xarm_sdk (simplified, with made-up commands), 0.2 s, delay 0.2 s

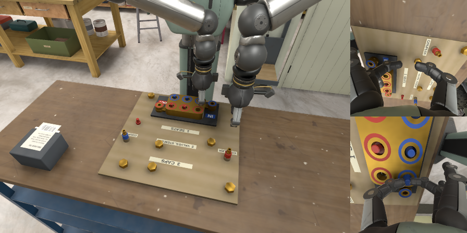R 362 77 59, -4 -1 -100, -98 -20 4, 6, tips 0 -15 129, 23 78 145, 0 9 130, -23 78 145. L 500 205 120, -3 -1 -100, 100 6 -3, 24, tips 0 22 129, 23 -102 129, 0 -20 131, -23 -101 131. Base. Camera 1013 140 618, -68 -18 -71, -24 97 -2
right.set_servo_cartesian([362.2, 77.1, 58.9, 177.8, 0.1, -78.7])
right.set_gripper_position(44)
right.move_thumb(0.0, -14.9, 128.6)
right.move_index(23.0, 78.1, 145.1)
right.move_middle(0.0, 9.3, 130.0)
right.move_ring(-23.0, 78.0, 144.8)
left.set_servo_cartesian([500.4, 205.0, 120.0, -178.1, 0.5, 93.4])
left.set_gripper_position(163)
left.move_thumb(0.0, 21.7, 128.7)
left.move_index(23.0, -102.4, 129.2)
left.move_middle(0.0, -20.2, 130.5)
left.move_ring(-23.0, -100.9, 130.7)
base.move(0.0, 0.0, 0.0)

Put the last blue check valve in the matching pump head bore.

right.set_servo_cartesian([362.3, 76.9, 59.0, 177.8, 0.1, -78.7])
right.set_gripper_position(57)
right.move_thumb(0.0, -15.9, 128.6)
right.move_index(23.0, 78.0, 145.2)
right.move_middle(0.0, 10.4, 130.1)
right.move_ring(-23.0, 77.6, 144.9)
left.set_servo_cartesian([500.5, 204.9, 120.0, -178.1, 0.5, 93.4])
left.set_gripper_position(165)
left.move_thumb(0.0, 21.3, 128.9)
left.move_index(23.0, -102.0, 129.6)
left.move_middle(0.0, -20.9, 129.8)
left.move_ring(-23.0, -103.3, 128.5)
